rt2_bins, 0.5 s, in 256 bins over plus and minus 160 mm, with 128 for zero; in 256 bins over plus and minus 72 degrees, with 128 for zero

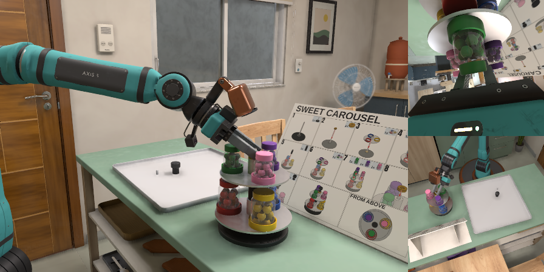R 687 -377 195, 66 -48 -57, 59 81 0, 29. Camera 328 -1010 400, 34 91 -23, 94 -35 0

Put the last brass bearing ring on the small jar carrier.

0 128 129 128 128 128 128 153
